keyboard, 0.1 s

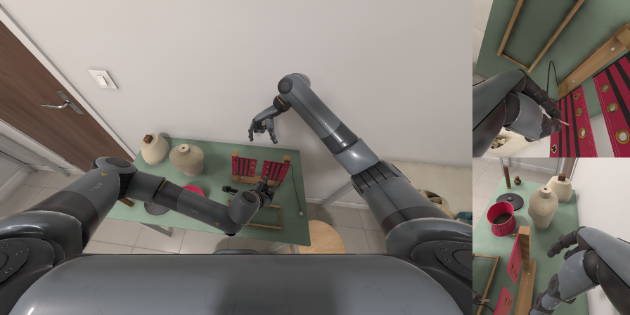R 106 492 429, 6 91 -42, -88 24 41, 55, tips 17 -5 124, 27 90 125, 6 44 75, -13 40 66. L 123 589 285, 48 16 86, -23 -93 30, 0, tips 16 -37 124, 24 -52 125, 6 -44 71, -13 -40 64. Head 0 56. Camera 1576, 0 83 56, 100 0 0

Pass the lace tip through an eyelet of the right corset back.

R> f9 k1 x12 index 0 -5 0 L> f9
